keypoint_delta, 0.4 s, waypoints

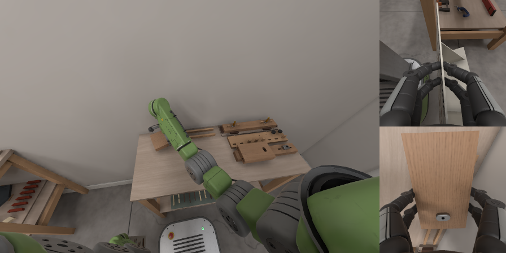R -126 619 473, 4 99 15, -46 -11 88, 97, tips 19 -57 147, 18 56 147, -18 56 147, -18 -57 147. L -327 1033 -204, 9 71 -70, -99 2 -11, 0, tips 18 3 145, 18 -9 145, -18 -9 145, -18 4 145. Base. Camera 1554, 0 75 66, 100 0 0

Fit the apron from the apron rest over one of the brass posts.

R503494466546481623461490487t500534497i500450492m500449491r500551493 L500500501500499498500499499t500474483i499536475m499537474r500469479 B500501500
